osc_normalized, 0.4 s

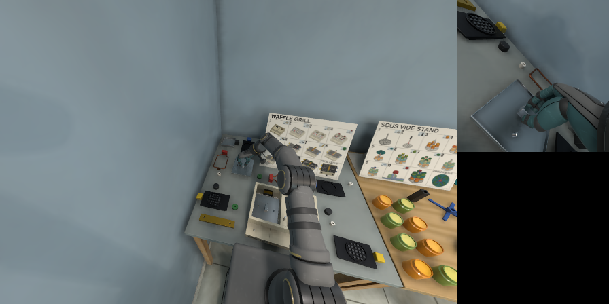R 584 212 27, 0 0 -100, 1 100 0, 7, tips 13 30 104, 20 50 105, 5 49 105. Base. Camera 20 177 695, 69 15 -71, 21 -98 0

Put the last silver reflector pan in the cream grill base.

[-0.051, -0.121, 0.522, -0.001, 0.000, -0.013, 1.00, 0.000, 0.000, 0.000, 0.000, 0.000, 0.000, 0.000, 0.000, 0.000, 0.000, 0.000, 0.000]
